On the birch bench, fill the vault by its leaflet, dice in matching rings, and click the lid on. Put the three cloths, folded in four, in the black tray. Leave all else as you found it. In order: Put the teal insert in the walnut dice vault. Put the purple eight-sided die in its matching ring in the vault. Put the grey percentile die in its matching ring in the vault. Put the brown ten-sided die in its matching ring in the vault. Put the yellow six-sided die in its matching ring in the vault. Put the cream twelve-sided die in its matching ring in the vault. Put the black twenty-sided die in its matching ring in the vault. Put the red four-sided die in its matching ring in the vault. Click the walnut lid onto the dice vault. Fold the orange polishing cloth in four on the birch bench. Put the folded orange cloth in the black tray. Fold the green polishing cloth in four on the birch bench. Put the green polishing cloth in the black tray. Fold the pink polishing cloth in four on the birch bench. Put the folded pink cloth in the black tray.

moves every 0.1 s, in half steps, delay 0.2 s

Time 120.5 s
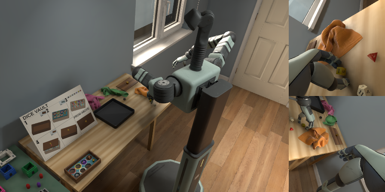C538 R593746664500600500400500508080t513490603i518589604m503590605r489590602e656657621 L537796614500600500522500402037t512485605i520436606m505436605r492466555e507696555

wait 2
Lt500498500i500502500m500501500
L500496498t500494500i500506500m500505500
hold
Lt500494500i500506500m500505500
Lt500495500i500506500m500505500
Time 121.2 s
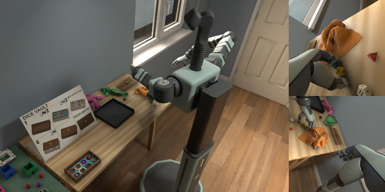C538 R593746664500600500400500508080t513490603i518589604m503590605r489590602e656657621 L537796614500600500522500402033t512483605i520438606m505438605r492466555e507696555

Lt500495500i500506500m500505500
Lt500495500i500506500m500505500
Lt500495500i500506500m500505500
Lt500498500i500507500m500505500
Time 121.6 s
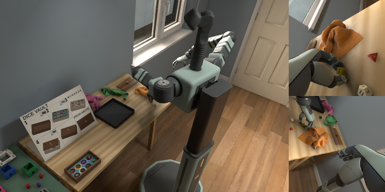C538 R593746664500600500400500508080t513490603i518589604m503590605r489590602e656657621 L537795614500600500522500402019t512477605i520446606m505444605r492466555e507696555

Lt500497499i499503499m500501500
Lt501491497i499503498m500501498r500500499
Lt501489497i499503498m500501498r500500497
Li499505499m500504499
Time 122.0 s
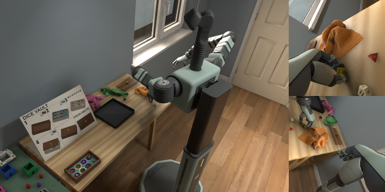C538 R593746664500600500400500508080t513490603i518589604m503590605r489590602e656657621 L537795614500600500522500402014t512476605i521450606m505448606r492466555e507696555

Li499506498
L502494498t501492498i499507498r500500498
L502490498
L500488498
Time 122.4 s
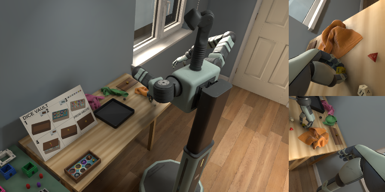C538 R593746664500600500400500508080t513490603i518589604m503590605r489590602e656657621 L537795614500600500522500402013t512473604i520449606m505447605r492466552e507696555

L498488496r500500498
L500490496
hold
Lt502491498r500499499
